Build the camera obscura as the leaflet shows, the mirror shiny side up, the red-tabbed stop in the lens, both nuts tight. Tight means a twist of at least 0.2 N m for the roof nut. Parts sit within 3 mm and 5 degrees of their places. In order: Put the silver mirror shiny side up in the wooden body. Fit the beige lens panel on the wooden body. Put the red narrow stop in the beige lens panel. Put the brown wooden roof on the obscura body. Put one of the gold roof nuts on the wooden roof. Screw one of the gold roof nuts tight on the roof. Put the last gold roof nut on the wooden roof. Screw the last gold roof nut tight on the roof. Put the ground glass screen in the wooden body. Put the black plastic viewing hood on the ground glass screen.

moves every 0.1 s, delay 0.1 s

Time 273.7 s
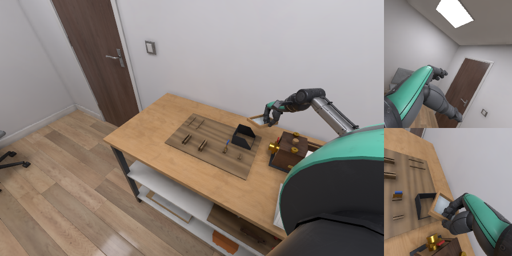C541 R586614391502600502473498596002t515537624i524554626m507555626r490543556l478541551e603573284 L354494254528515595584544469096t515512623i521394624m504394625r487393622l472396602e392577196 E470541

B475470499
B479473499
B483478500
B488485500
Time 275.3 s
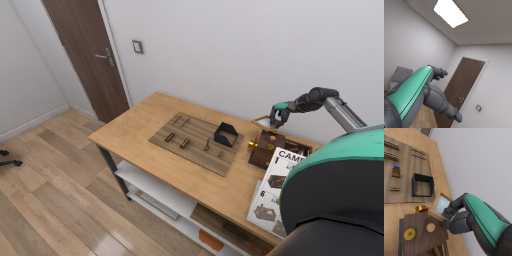C541 R593612386501600501460500592002t516537625i524554626m507555625r490543556l478541551e605572282 L354494254528515595584544469096t515512623i521394624m504394625r487393622l472396602e393577196 E470541

R531497479497482502500
R531498479497482502500
R531498479497482502500
R530499479497482502500
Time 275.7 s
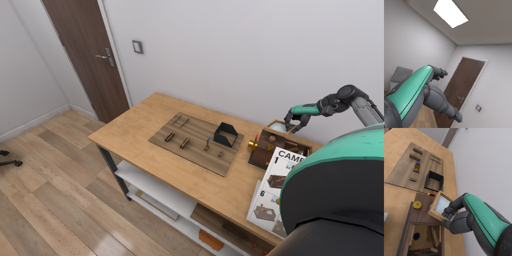C541 R606611377499600498437501578002t516537625i524554626m507555625r490543556l478541551e607570281 L354494254528515595584544469096t515512623i521394624m504394625r487393622l472396602e392577196 E470541

R530501479497482502500
R530505479498483502500
R527513482498485502500
R521520486498488501500
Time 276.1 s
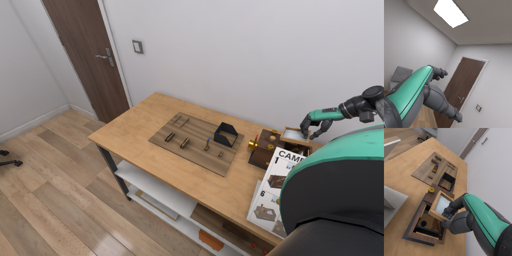C541 R621613367497600494417501556002t516537625i524554626m507555625r490543556l478541551e608564286 L354494254528515595584544469096t515512623i521394624m504394625r487393622l472396602e392577196 E470541

R511520492
R503516497499498500500
R500509500
hold
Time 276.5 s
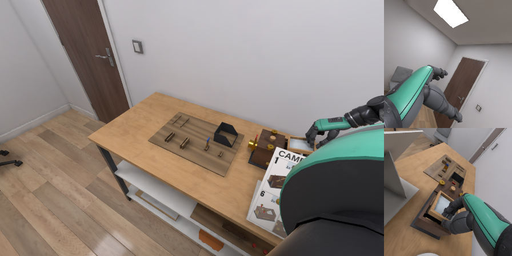C541 R625621364496600492413501549002t516537625i524554626m507555625r490543556l478541551e607563290 L354494254528515595584544469096t515512623i521394624m504394625r487393622l472396602e392577196 E470541

hold
hold
R499503498501501501500
R499506496503502503500
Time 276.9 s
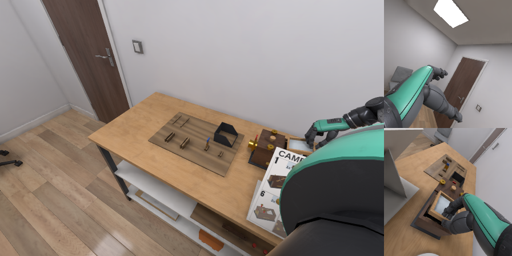C541 R625621364496600492413501549002t516537625i524554626m507555625r490543556l478541551e606563291 L354494254528515595584544469096t515512623i521394624m504394625r487393622l472396602e392577196 E470541

R499507496503502505500
R498506497503502505500
R498505498
R500504500t504514496i498493498
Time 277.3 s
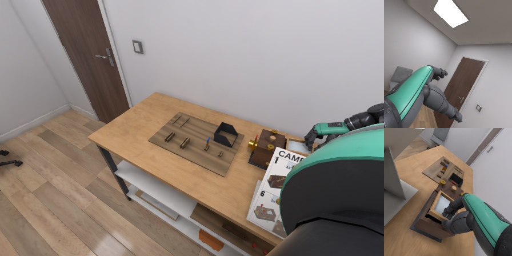C541 R624624363490599496414494551002t516537625i524554626m507555625r490543556l478541551e606566288 L354494254528515595584544469096t515512623i521394624m504394625r487393622l472396602e392577196 E470541

R500503500
R500503500
R501502501
R501501503501500500500
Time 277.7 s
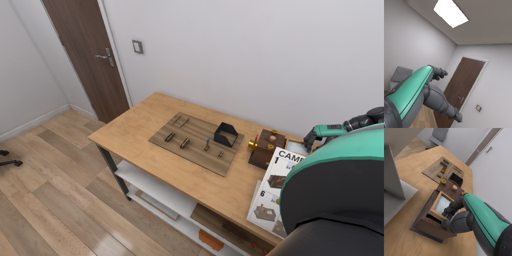C541 R624626363490599496415493552003t516537625i524555626m507555625r490543556l478541551e606566288 L354494254528515595584544469096t515512623i521394624m504394625r487393622l472396602e392577196 E470541

R501501503501500499500
R501501502502500498500
R500502500504499498500
R500503498506499499500t502513495
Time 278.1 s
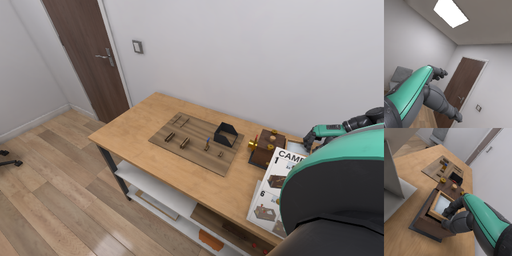C541 R625627364491600498414494551003t516537625i524554626m507555625r490543556l478541551e605566289 L354494254528515595584544469096t515512623i521394624m504394625r487393622l472396602e392577196 E470541

R500504498506500500500
R500505498505500501500
R499505499503500503500
R499504500501500504500
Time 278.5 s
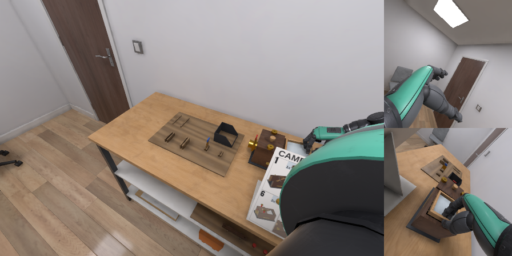C541 R625629363492599506414490550003t516537625i524554626m507555625r490543556l478541551e605570285 L354494254528515595584544469096t515512623i521394624m504394625r487393622l472396602e392577196 E470541

R499503500501500504500
R499502500501500503500
hold
hold
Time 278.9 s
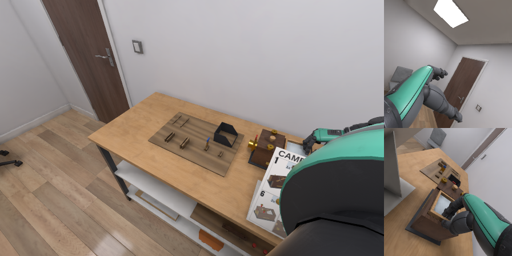C541 R624630363486599508415484550003t516536625i524554626m507554625r490543556l478541551e604570287 L354494254528515595584544469096t515512623i521394624m504394625r487393622l472396602e392577196 E470541

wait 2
R498500501t501507498i500497499m499497498
R497500501t500501500i500501500m500501500
Rt500499500
R498500501i500502500m501502500
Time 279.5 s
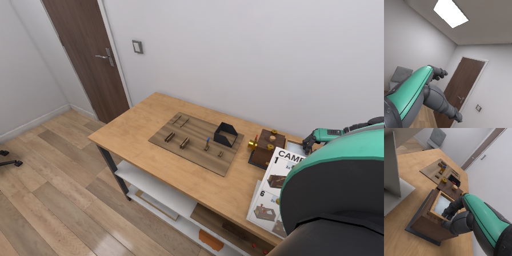C541 R624630363486599508415484550004t516534625i524553626m506554625r490543556l478541551e604570287 L354494254528515595584544469096t515512623i521394624m504394625r487393622l472396602e392577196 E470541

R499499501t500499499i500503500m500503500
Rt501499499i500504500m500504500
Rt500496499i500510500m500507500r500498503l500500502
R500498500t500496499i500508499r500497504l500499503
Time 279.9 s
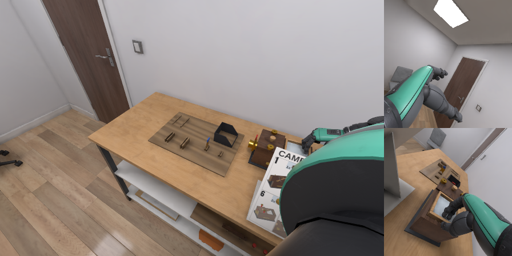C541 R624630363486599508415484550012t516531625i524557626m507558625r490543556l478541551e604570287 L354494254528515595584544469096t515512623i521394624m504394625r487393622l472396602e392577196 E470541

R500496500r500498507l501498506
R500496500t500501500i500501500l501498505
Rr500499503l500500503
Rt500503500r500500502l500500502
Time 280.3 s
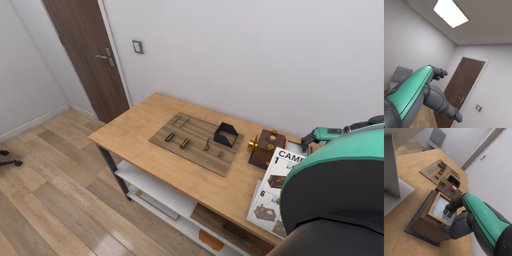C541 R624629364486599508415484550021t515527624i524564625m507563625r490541562l479539556e605570286 L354494254528515595584544469096t515512623i521394624m504394625r487393622l472396602e392577196 E470541

Rr500500502l500500502
Rr500500502
R500498500t500497500i500503499m499504500r500500502
R500492500i500503500
R499485500e506496493
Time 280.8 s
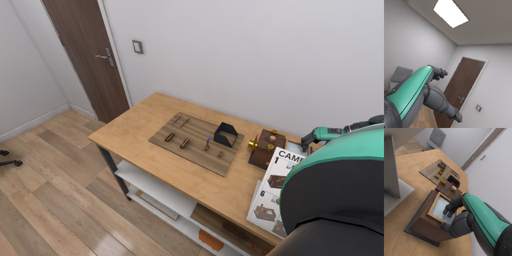C541 R624628364486599508415484550019t515530624i524564625m507563625r490540565l478539559e605569286 L354494254528515595584544469096t515512623i521394624m504394625r487393622l472396602e392577196 E470541

R497477501
R492472504501499499500
R479477511502498498500
R466486519503497498500
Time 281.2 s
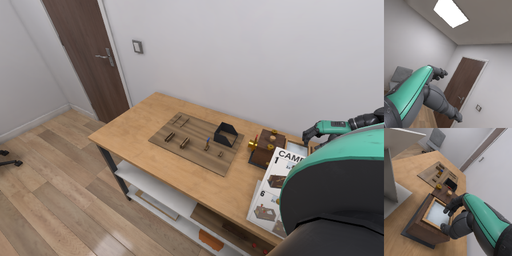C541 R621618365488599509414485549024t515527624i524567626m506567625r490540566l478539559e607569282 L354494254528515595584544469096t515512623i521394624m504394625r487393622l472396602e392577196 E470541

R459492523503496497500
R456495524503496497500
R456497524504496497500
R457498523504496497500e495502508
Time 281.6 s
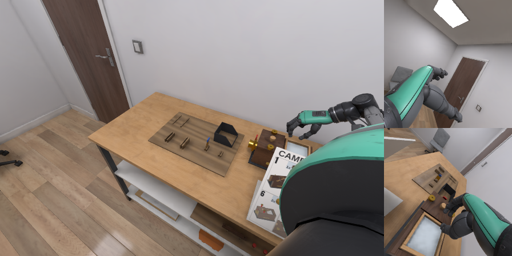C541 R606614374491599512411487544024t515527624i524567626m506567625r490540566l478539559e605571283 L354494254528515595584544469096t515512623i521394624m504394625r487393622l472396602e392577196 E470541

R461500521504497497500e496500510
R467501518503497498500
R475501514502498498500
R484501509502499499500
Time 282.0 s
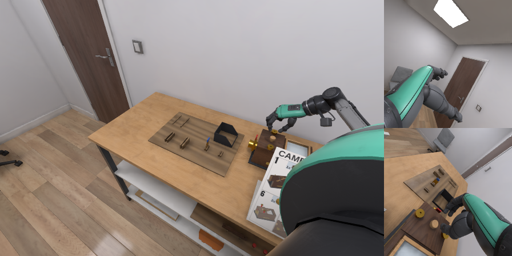C541 R589614383495599516408489538024t515527624i524567626m506567625r490540566l478539559e603571287 L354494254528515595584544469096t515512623i521394624m504394625r487393622l472396602e392577196 E470541

R492501504
R498500501
hold
hold
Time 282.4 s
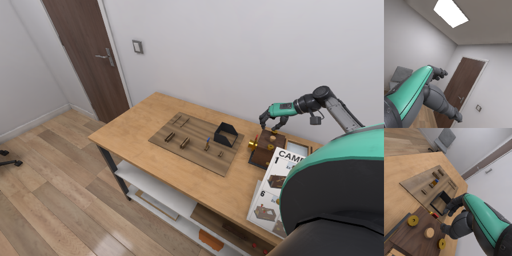C541 R584614385496598518408489537024t515527624i524567626m506567625r490540566l478539559e602572289 L354494254528515595584544469096t515512623i521394624m504394625r487393622l472396602e392577196 E470541

hold
B504503497
B511509492
B519514486
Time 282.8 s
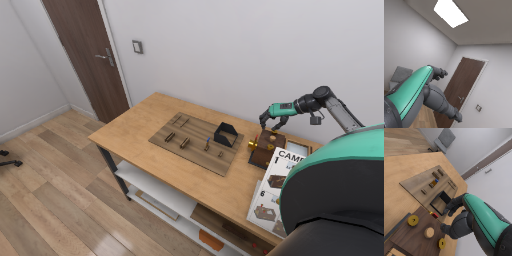C541 R584614386496598518408489537024t515527624i524567626m506567625r490540566l478539559e601572289 L354494254528515595584544469096t515512623i521394624m504394625r487393622l472396602e391577196 E470541

B526519480
B532524475
B536528472
B540530469
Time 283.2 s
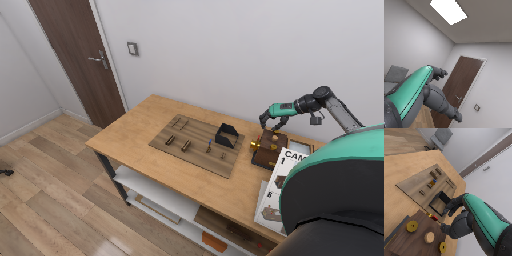C541 R584614386496598518408489537024t515527624i524567626m506567625r490540566l478539559e602572289 L354494254528515595584544469096t515512623i521394624m504394625r487393622l472396602e392577196 E470541

B543531467
B543532467
B542532468
B540530470
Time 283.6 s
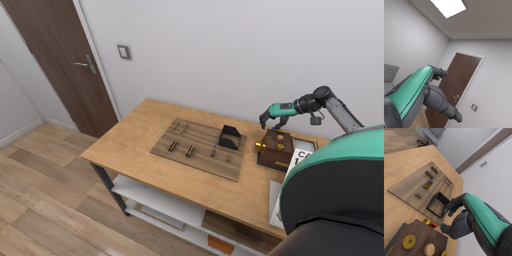C541 R584614386496598518408489537024t515527624i524567626m506567625r490540566l478539559e602572289 L354494254528515595584544469096t515512623i521394624m504394625r487393622l472396602e392577196 E470541

B536526472
B531523476
B524518481
B517513487
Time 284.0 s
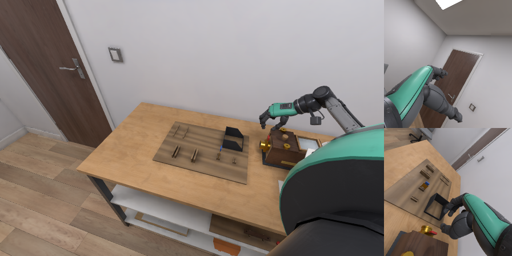C541 R585614385496598518408489537024t515527624i524567626m506567625r490540566l478539559e603572288 L354494254528515595584544468096t515512623i521394624m504394625r487393622l472396602e393577196 E470541

B509507493
hold
hold
hold
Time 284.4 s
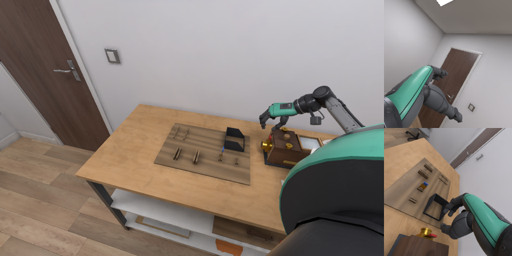C541 R585614385496598518408489537024t515527624i524567626m506567625r490540566l478539559e603572288 L354494254528515595584544468096t515512623i521394624m504394625r487393622l472396602e393577196 E470541

hold
hold
hold
hold
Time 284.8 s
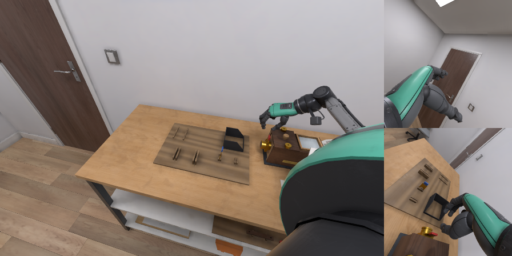C541 R584614385496598518408489537024t515527624i524567626m506567625r490540566l478539559e602572289 L354494254528515595584544469096t515512623i521394624m504394625r487393622l472396602e392577196 E470541

hold
hold
hold
R493502504500499499500
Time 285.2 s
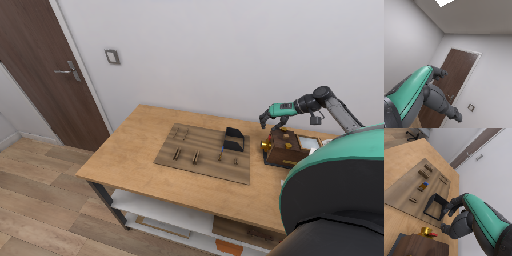C541 R584614386496598518408489537024t515527624i524567626m506567625r490540566l478539559e602572289 L354494254528515595584544469096t515512623i521394624m504394625r487393622l472396602e392577196 E470541

R484505508501499499500
R474509513502498498500
R466513517503497497500
R460515521503496496500
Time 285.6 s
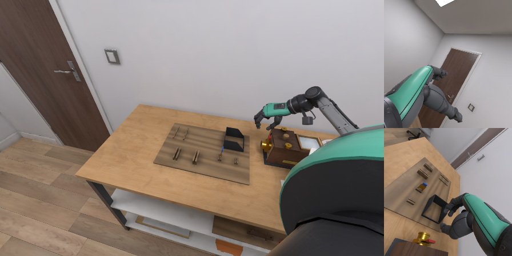C541 R578617389497598519407490535024t515527624i524567626m506567625r490540566l478539559e600572291 L354494254528515595584544469096t515512623i521394624m504394625r487393622l472396602e392577196 E470541

R457517522503496496500
R456518523504496496500
R457519522504496496500
R460520520503497497500
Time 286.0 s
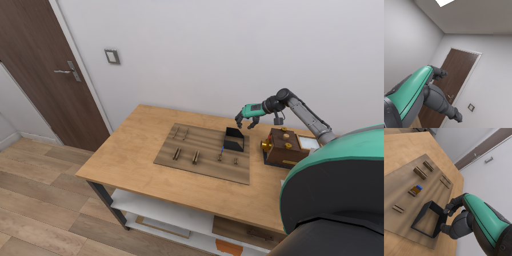C541 R560624398502597523405495529024t515527624i524567626m506567625r490540566l478539559e591575300 L354494254528515595584544469096t515512623i521394624m504394625r487393622l472396602e392577196 E470541

R465519517503497497500
R475516512
R485512507502499499500
R494507502501499499500
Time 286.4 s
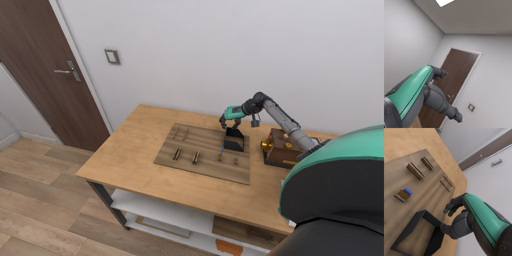C541 R545632406505596527403498525024t515527624i524567626m506567625r490540566l478539559e578578309 L354494254528515595584544469096t515512623i521394624m504394625r487393622l472396602e392577196 E470541

hold
R500500500
hold
R500501500
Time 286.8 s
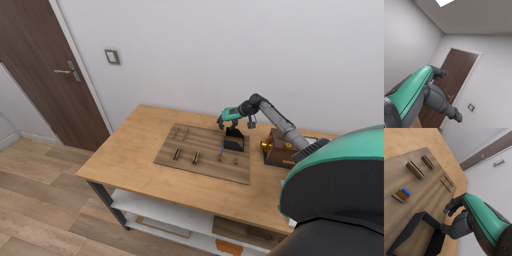C541 R544633407506596528403499524024t515527624i524567626m506567625r490540566l478539559e577578309 L354494254528515595584544469096t515512623i521394624m504394625r487393622l472396602e392577196 E470541

R500506501
R501512502
R501517502
R501519502500501500500
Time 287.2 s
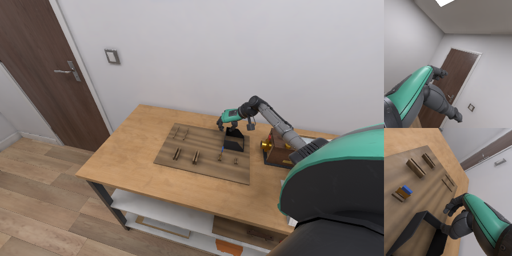C541 R544637408506596528403499524024t515527624i524567626m506567625r490540566l478539559e576578310 L354494254528515595584544469096t515512623i521394624m504394625r487393622l472396602e392577196 E470541

R500519502
R500517502
R501514502
R501511502
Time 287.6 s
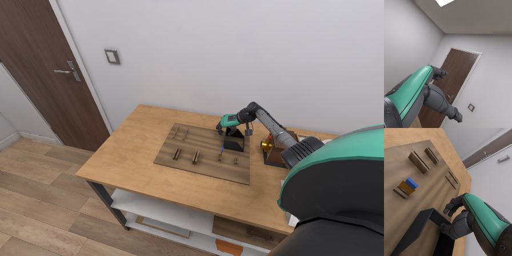C541 R544645408506596527403499525024t515527624i524567626m506567625r490540566l478539559e571579312 L354494254528515595584544469096t515512623i521394624m504394625r487393622l472396602e392577196 E470541

R501506501
R500502500
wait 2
Rt500505500i500494500m500496500
hold
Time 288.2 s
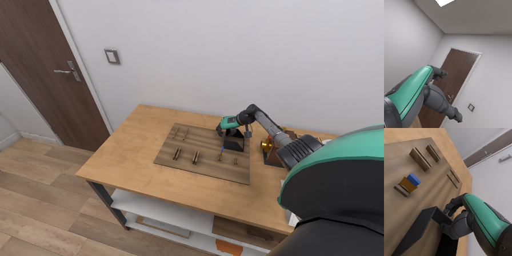C541 R544648409506596528403499525024t515527624i524567626m506567625r490540566l478539559e569578313 L354494254528515595584544469096t515512623i521394624m504394625r487393622l472396602e392577196 E470541

Rt500505500i500494499m500496500
Rt500504500i500494499m500496500
Rt500504500i500495500m500496500
Rm500496500
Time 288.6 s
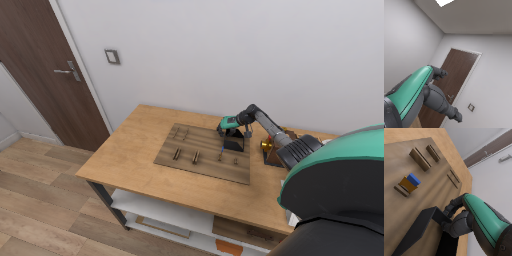C541 R544648409506596528403499525013t515532624i524559625m506562625r490540566l478539559e569578313 L354494254528515595584544469096t515512623i521394624m504394625r487393622l472396602e392577196 E470541

Rt499504500i500496500m500496500
Rt499504500i500495500m500496500
Rt500504500i500495500m500496500
Rt500504500m500496500
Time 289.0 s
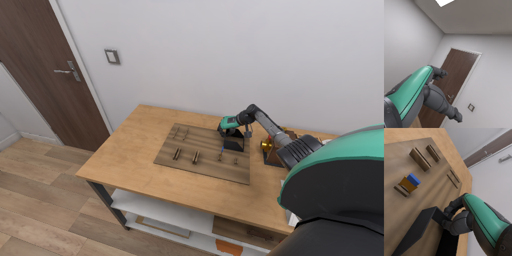C541 R544648409506596528403499525003t515537624i524554625m506557625r490540566l478539559e569578313 L354494254528515595584544469096t515512623i521394624m504394625r487393622l472396602e392577196 E470541

Rt500499500i499500499m500496500
R500500500t500502499i499497499m501500500
Rt501506498i499495499m500499499r500500499
Rt501511496i499494498m500498498r500500497l500500498
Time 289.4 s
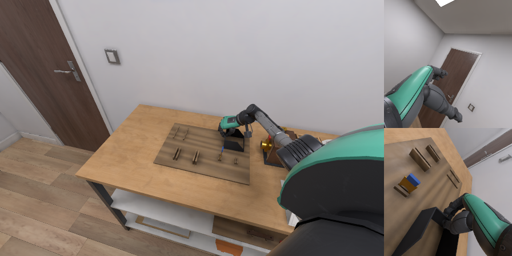C541 R544647409506596528403499525001t515537625i524553625m506553625r490540566l478539559e569578313 L354494254528515595584544469096t515512623i521394624m504394625r487393622l472396602e392577196 E470541

Rt501513496i498493498m499496498l501500497
Rr500500497
Rr500500497l501501498
Rr500500497l501501498
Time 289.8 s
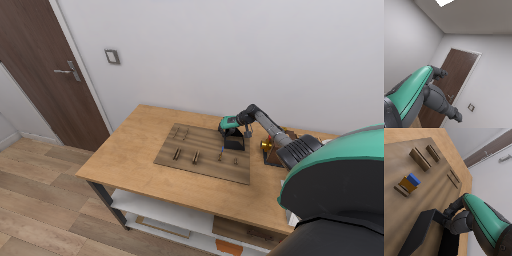C541 R544647409506596528403499525000t514539624i524552626m506554625r490540563l479539557e569578313 L354494254528515595584544469096t515512623i521394624m504394625r487393622l472396602e392577196 E470541

Ri499494497r500500497l500500498
Rr500500497l500500498
hold
R500496500r500501497l500501498
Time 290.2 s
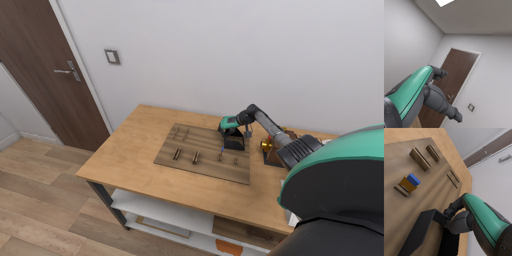C541 R544648409506596528403499525000t514539624i524551626m506554625r490540560l479540554e569578313 L354494254528515595584544469096t515512623i521394624m504394625r487393622l472396602e392577196 E470541

R500488500
R501478500
R501470500r499501499l500501499
R504463499
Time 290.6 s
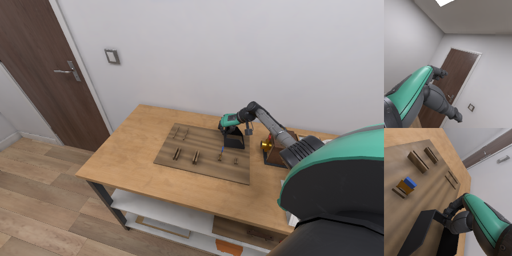C541 R544643409506596528403499525000t514539624i524551625m506554625r490541557l479541552e572578312 L354494254528515595584544469096t515512623i521394624m504394625r487393622l472396602e392577196 E470541

R508455497
R514452495500500500500t502511496r500502499
R520454492501500499500
R527458489
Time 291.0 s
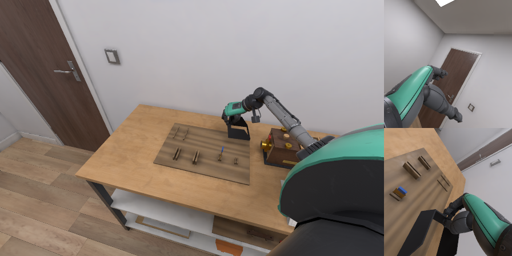C541 R548624408506596528403499525000t514539624i524551625m506554625r490542556l478542551e581575309 L354494254528515595584544469096t515512623i521394624m504394625r487393622l472396602e392577196 E470541

R533463487500499499500
R538469485500499499500
R542475484500500498500
R545481482500500498500
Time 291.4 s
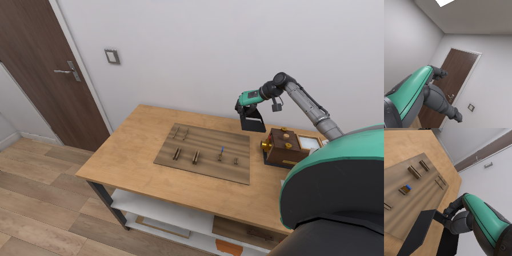C541 R562608402508595529403501524000t515539624i524551625m506554625r490543556l478542551e593570303 L354494254528515595584544469096t515512623i521394624m504394625r487393622l472396602e392577196 E470541

R546487481500500498500
R547492481500499498500
R548496481500499498500
R548500480500500498500m500495497
